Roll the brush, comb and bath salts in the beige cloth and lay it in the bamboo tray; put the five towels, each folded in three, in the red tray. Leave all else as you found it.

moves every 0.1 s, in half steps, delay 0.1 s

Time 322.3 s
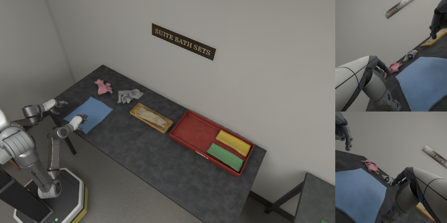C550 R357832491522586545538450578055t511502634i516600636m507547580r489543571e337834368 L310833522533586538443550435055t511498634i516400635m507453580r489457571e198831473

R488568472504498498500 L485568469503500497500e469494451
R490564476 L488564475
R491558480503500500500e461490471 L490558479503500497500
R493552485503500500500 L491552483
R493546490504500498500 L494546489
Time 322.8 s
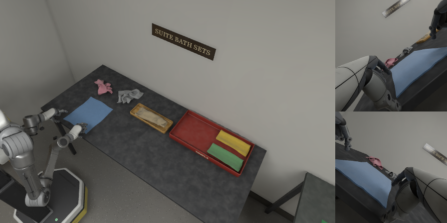C550 R355849484523585548537447576055t511502634i516600636m507547580r489543571e326831356 L307850515535585540444553436055t511498634i516400635m507453580r489457571e191830459

R496542493e479496493 L496540493501500499500
R497534497e498498496 L497534497
R501528499e504500498 L499528499
R503522500 L500520500
R501514501 L501514501
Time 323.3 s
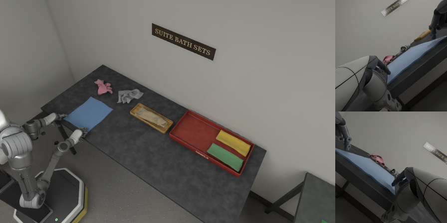C550 R354860483524584549536445576055t511502634i516600636m507547580r489543571e321831354 L306860514536584541445554437055t511498634i516400635m507453580r489457571e190830453

R500508500 L501508501
R500504500
Ri501499500 L499504501
Ri501498500
L500502500i500503501
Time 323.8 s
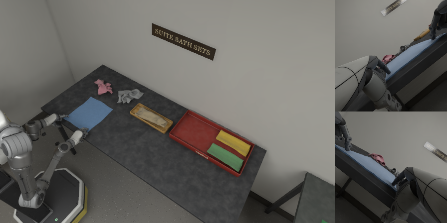C550 R354862483524584550536445575056t511502634i516602635m507547580r489543571e319831355 L306862514536584541445555437057t511498634i516398635m507453580r489457571e191830453

R500502500i501497500
Rt500500499 Li500504501
R500502497500500500500e506500497 L499502499500500500500i500505501
R497504494501500499500i500496501e501498493 L497504497501500499500
R494504492506500497500e483496492 L494504494504500496500i500506500
R494502489510500496500i500495501e467492491 L491506489506500494500i501507500
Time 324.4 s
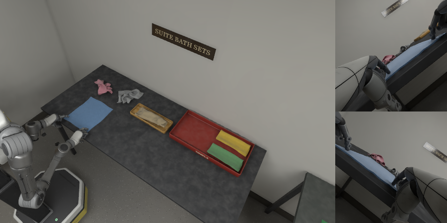C550 R354862483525582551536443574056t511502633i516603635m507547580r489543571e318830354 L306862514538582543446557438057t511498634i516398635m507453580r489457571e190830451

R493498485513500493500e466490487 L488506483507500493500
R485506481511500494500i500495501e477490481 L487508482508500491500i501506501
R483514478510500496500e515490470 L485510481511500491500
R483516478513498495500i500498500e554488463 L485512478512500490500e479490499
R484514479517498494500e581488464 L488512478511500488500i500507501e478490512
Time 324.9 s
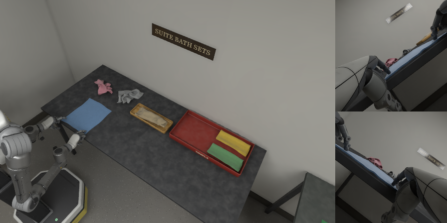C550 R351863479529576558533435568056t511502633i516602635m507547580r489543571e314828350 L303863510543576550450565443056t511498634i516399635m507453580r489457571e187829448

R485512478517498494500e587490473 L488512478511502488500e478492523
R487510479514498494500i500494501e575490480 L488512480512502490500
R487508482514498494500i500493501e555492489 L488510483510502490500i500508501
R487508485511498494500 L490508485508502491500i501509501
R490506488508498497500i501492501 L491506486507500493500
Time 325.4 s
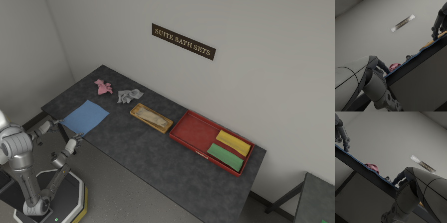C550 R347865474534564569528423558056t511502633i516602635m507547580r489543571e334825343 L300865505551564557458577452057t511498634i516398635m507453580r489457571e182826454

R493504490506498497500i501492501 L493506490504500496500
R496504493 L497504494i500510501
Ri501491501 L497504497500500500500
R499502499500500500500 L499502499500500500500
Ri500491501 Li501511501
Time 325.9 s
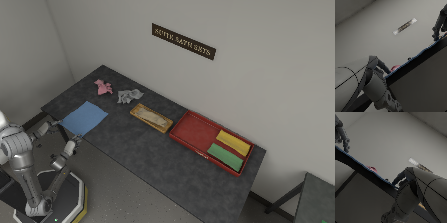C550 R347865472534561571526421555056t511502633i517602635m507547580r489543571e336825343 L299865503552561559460579454056t511498634i516398635m507453580r489457571e182826455

Ri500491501
Rt501503501i500495501 Li500506501
R500502500t501507500i500498500 L500502500t501497500i500502501
R501500501 L500500500
R502496504t501504500i500499500 L503496503i500501500
R503492506t501505500 L504492504t500497500i501500500
R503488506t501505500 L506488506t500497500i500499500
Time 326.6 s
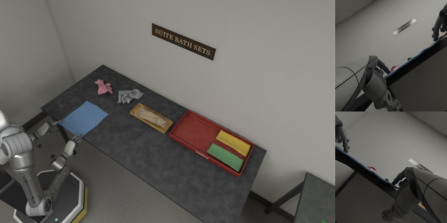C550 R347865473534561571526421555049t512509634i516602635m507547580r489543571e336825343 L300865504552561559460579454054t511495634i516398636m507453580r489457571e181826455

R503486506 L504486504t501497500i500499500
R502484507t501504500 L506484506t501497500
R502482507 L506484506t501497500
R503482508t500503500 L506482506t501497500
R503482508 L504482507t501497500
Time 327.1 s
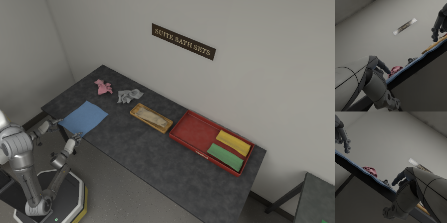C550 R347862474534562571527421556043t513515634i516601635m507547580r489543571e335825343 L301862505552562559459579454050t512491634i516398635m507453580r489457571e182826454

R504484507t500502500 L504484507t501497500
R503486506 L504486504t501497500
R502486504 L506486503t501497500
R502488504 L503488503t501497500
R502492504 L501492501
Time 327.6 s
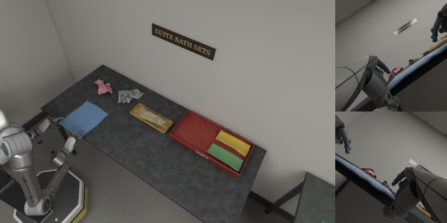C550 R348858476534562571526421556041t513517634i516601635m507547580r489543571e334826343 L303858507552562559459579454045t512487634i516398635m507453580r489457571e183827454

Rt499498500i500497500 L501496501t500498500
R500498500t500505500i501490501m500500498r500501498 Lt500498500
Rt500499500i500496500m500500501r500501500 L500498500
Rt500501500i500496500m500500501
Ri499496499m500500501r500500501 Lt500499500
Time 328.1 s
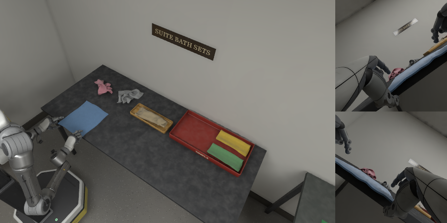C550 R349857477534562571527421556035t513519634i517594636m507547579r489544570e333826343 L303857507552562559459579454042t513484634i516398635m507453580r489457571e183827453

Ri500495500
Ri500495500 Lt500499500
Rt500501500i500494500 Lt499501500i500503501
Ri500495500 Lt500494499i500510501m500500498r500500499
Ri500495500 Lt500501500i500503500m499500500r500500501
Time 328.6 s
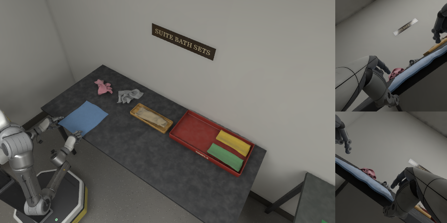C550 R349857477534562571527421556033t513518634i516588635m507547580r489544571e333826343 L303857507552562559459579454041t513483634i516398636m507453580r489457571e183827453

Rt500501500i500495500 Lt500499500i500501499
Rt500502500i500495500 Lt500500501i500501499m500500501r500500501
Rt500502500i500495500 Lt500499500
Rt501503500i500496500 Li500505500
Rt501503500i500496500 Li500506500
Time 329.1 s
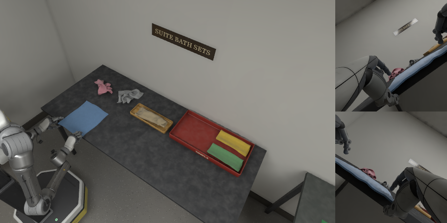C550 R349857477534562571527421556027t514520634i516580635m507547580r489544571e333826343 L303857507552562559459579454036t513481634i516405635m507453580r489457572e183827453

Rt501503500i500496500 Li500506500
Rt501503500i500496500 Li500505500
Rt501503500i500496500 Li500505500
Rt501503500i500496500 Lt500499500i500505500
Rt501503500i500496500 Li500505500
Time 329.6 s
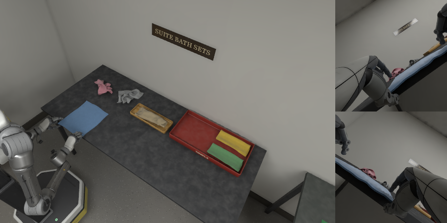C550 R349857477534562571527421556019t514525634i517574635m507547580r489544571e333826343 L303857507552562559459579454031t513481634i516414635m507453580r489457572e183827453

Rt501503500i500496500 Lt500498500i500505500
Rt501503500i500495500 Lt501497500i500505500
Rt501503500i500495500 Li500505500
Rt500503500i500495500 Lt501497500i500505500
Rt500503500i500495500 Lt501497500i500505500
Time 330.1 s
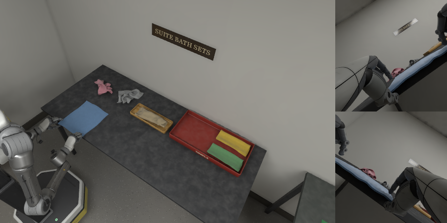C550 R349857477534562571527421556011t515530634i517567636m507547580r489544571e333826343 L303857507552562559459579454025t514478634i517421635m507453580r489457572e183827453

Rt500503500i500495500 Lt501497500i500505500
Rt500503500i500495500 Lt501496500i500505500
Rt501503500i501495500 Li500505500
Rt501503501i501495500 Lt501496500i500505500
Rt501504501i501494500 Lt501497500i500505500
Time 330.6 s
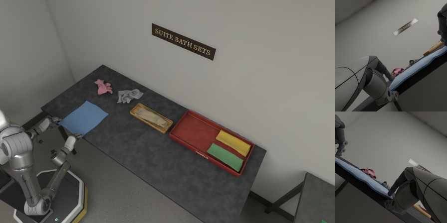C550 R349857477534562571527421556005t516533634i517561636m507547580r489544571e333826343 L303857507552562559459579454017t515473634i517428635m507453580r489457572e183827453

Rt501504500i501494499 Lt501496500i500505500
Rt501506500i501493499 Li500505500
Rt501507500i501493498 Lt500496500i500505500
Ri500497499 Lt500496500i500505500
Rt501506499 Li501506500
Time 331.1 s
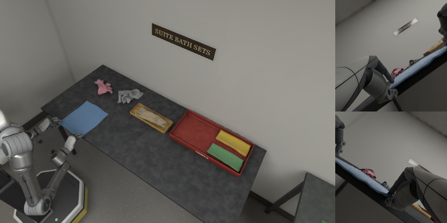C550 R349856477534561571526421555000t516537635i518558636m507547580r489544571e333826343 L303857507552562559459579454008t515468634i517435636m507453580r489457572e183827453

Rt502512496i502488496m500500499r500500499 L500500500t501496500i501506500
Rt502520493i503480493m500500496r500500497 Lt501496500i501506500
Rt503526490i505474489 Li501506499
Rt503525490m500500497r500500497 Lt501496500i501507498
Rt503524490m500500497r500500497 Lt501495500i501507498
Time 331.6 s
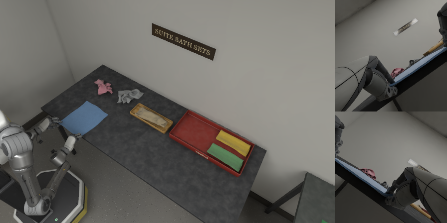C550 R349856477534561571526421555000t517540635i525555636m507547577r489544569e333826343 L303857507552561559460579454000t516464634i518441636m507453580r489457572e183827453

Rt503524491m500500497r500500497 Li500502499
Rt503524490m500500497r500500497 Lt501494500
Rt503525490m500500497r500501497 Lt501493499
Rt503525490m500500497r500501497 Lt501493499
Rt503525490m500500497r500501497 Lt501493499i500503499
